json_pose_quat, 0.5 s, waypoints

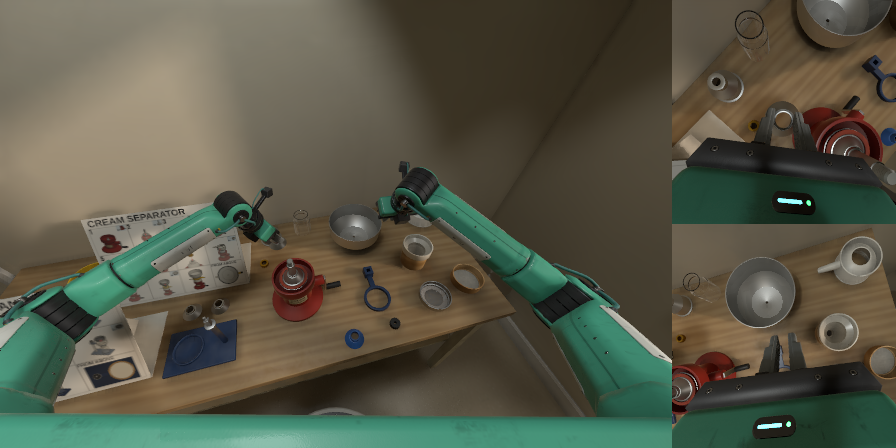R 657 -155 258, 48 8 -88, 16 -99 0, 13. L 646 196 176, 33 -30 -89, -68 -73 -1, 27. Base. Camera 137 1 762, 70 0 -72, 1 -100 0
{"right": {"position": [0.657, -0.155, 0.258], "rotation": [0.021, -0.965, -0.080, -0.248], "gripper": 0.013}, "left": {"position": [0.646, 0.196, 0.176], "rotation": [0.080, 0.906, -0.356, 0.215], "gripper": 0.027}, "base": [0.000, 0.000, 0.000]}

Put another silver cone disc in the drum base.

{"left": {"position": [0.551, 0.144, 0.269], "rotation": [0.056, 0.945, -0.234, 0.223], "gripper": 0.016}}
